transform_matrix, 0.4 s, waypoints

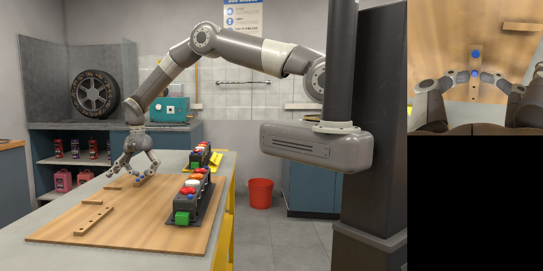R 669 302 40, -4 -4 -100, 68 74 -5, 19, tips 0 -22 158, 30 125 157, 0 20 160, -30 125 157. Base. Camera -388 689 369, 83 -54 -15, -55 -84 -1
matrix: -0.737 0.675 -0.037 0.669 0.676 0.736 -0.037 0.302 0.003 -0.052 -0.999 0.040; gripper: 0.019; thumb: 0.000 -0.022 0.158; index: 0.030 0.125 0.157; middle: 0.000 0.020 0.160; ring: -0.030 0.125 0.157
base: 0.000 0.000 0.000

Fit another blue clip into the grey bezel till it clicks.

matrix: -0.737 0.675 -0.036 0.669 0.676 0.736 -0.036 0.302 0.002 -0.051 -0.999 0.037; gripper: 0.006; thumb: 0.000 -0.017 0.158; index: 0.030 0.124 0.158; middle: 0.000 0.012 0.160; ring: -0.030 0.124 0.157
